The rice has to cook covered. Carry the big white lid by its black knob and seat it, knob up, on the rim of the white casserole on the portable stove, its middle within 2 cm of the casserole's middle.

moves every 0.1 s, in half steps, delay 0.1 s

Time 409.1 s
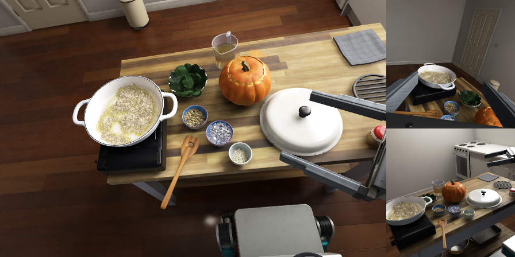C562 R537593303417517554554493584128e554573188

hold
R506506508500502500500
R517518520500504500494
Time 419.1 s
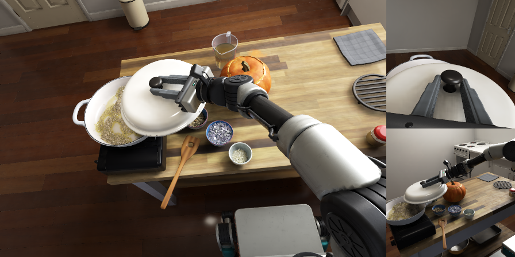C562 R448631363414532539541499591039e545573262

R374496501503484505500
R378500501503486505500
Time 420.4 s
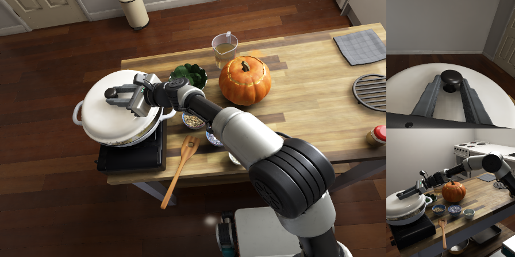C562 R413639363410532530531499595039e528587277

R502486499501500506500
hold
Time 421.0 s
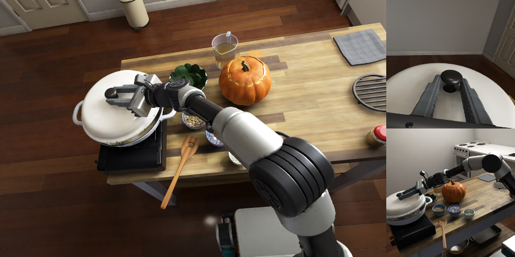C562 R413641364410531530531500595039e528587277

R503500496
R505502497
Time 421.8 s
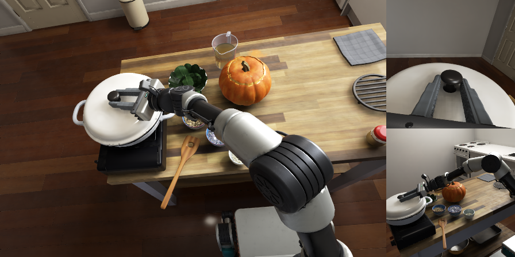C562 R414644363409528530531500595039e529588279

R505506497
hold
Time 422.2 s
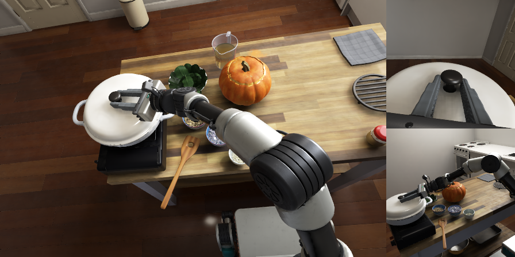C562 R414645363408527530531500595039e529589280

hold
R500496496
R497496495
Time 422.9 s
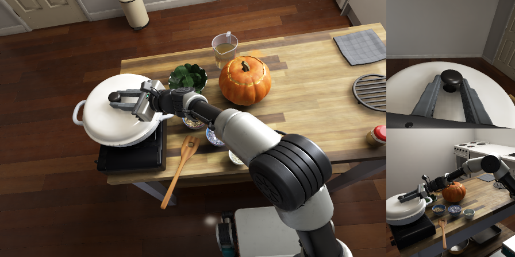C562 R413646363408527530531500595039e528589280

R502496499502500504500
R502498499503500505500
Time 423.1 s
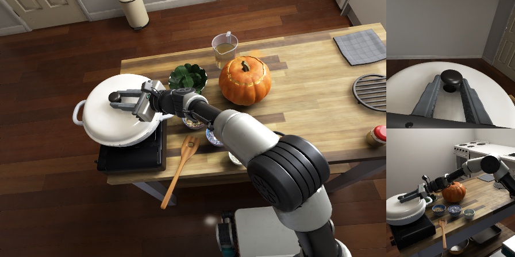C562 R413646363408527530531500595039e528589279

hold
hold
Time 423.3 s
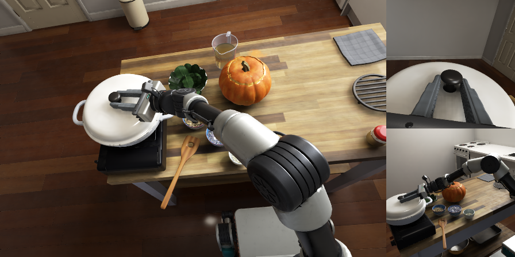C562 R413646363408525530531500595039e528589280

hold
R502504499500500500540
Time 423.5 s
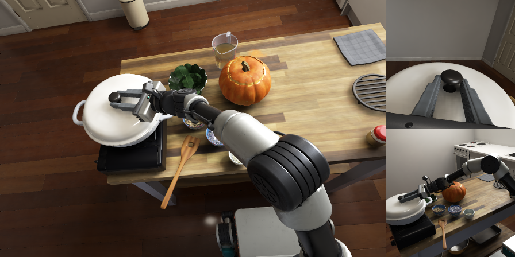C562 R413646364408525530531500595039e528589280

R501502497500500500540
R502504499499500498536
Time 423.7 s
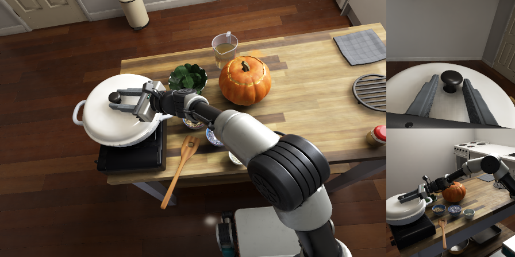C562 R414645363408525530531500595070e528589280

R501502502
R501496502
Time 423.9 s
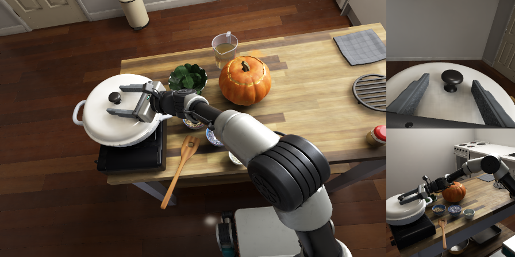C562 R414645363408526530531500595085e528589280

R503490501
R508476498
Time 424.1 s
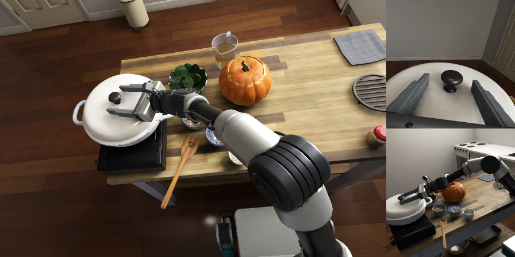C562 R414644363408526530531500595085e528589279

R515460494499500498500
R530438489497500490500
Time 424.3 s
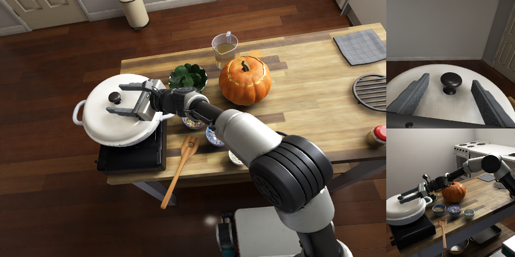C562 R415640363408526529531501595085e529587278

R544420486495500482500
R554410483493500479500
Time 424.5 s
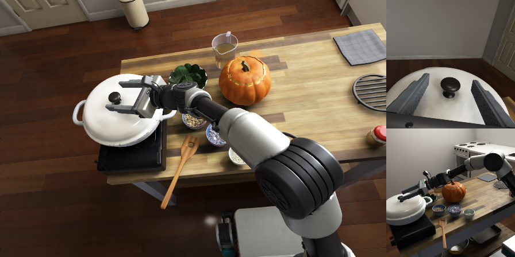C562 R418635362409530529531500595085e532583274

R559416483493500479500
R549438486493500483500
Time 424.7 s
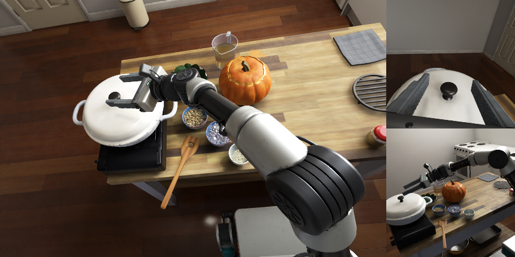C562 R425625360412538528531500595085e534579269

R536456488496500488500
R520478494
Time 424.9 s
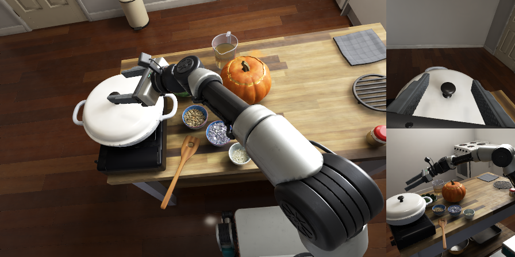C562 R427622359413541528531500595085e535577266

hold
hold
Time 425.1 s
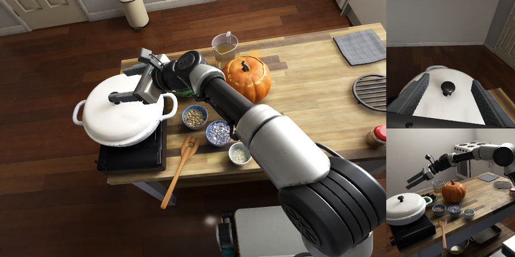C562 R428621359414542528531500595085e536577265

hold
hold
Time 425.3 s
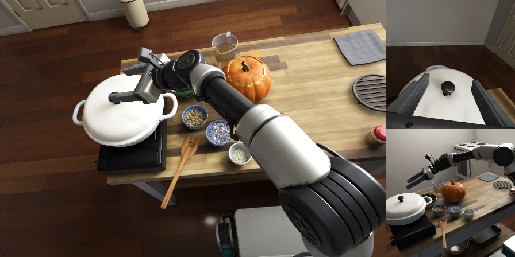C562 R428621359414542528531500595085e536577265

hold
hold
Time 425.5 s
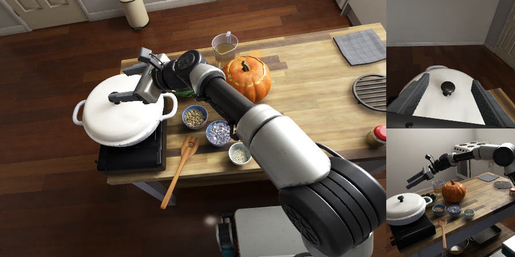C562 R428621359414542528531500595085e536577265

hold
hold
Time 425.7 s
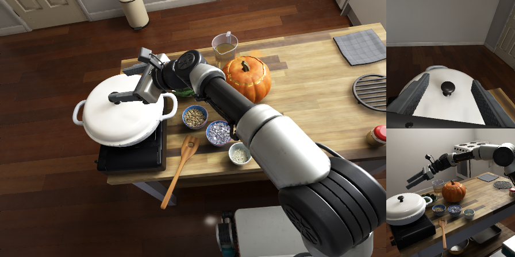C562 R428621359413542528531500595085e536577265

hold
hold
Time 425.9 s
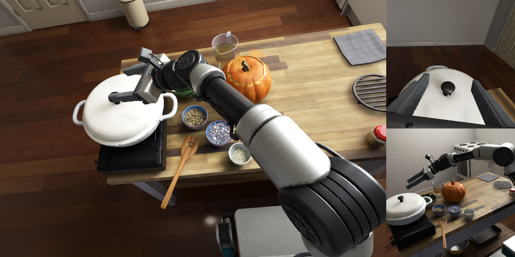C562 R428621359413542528531500595085e536577265

done
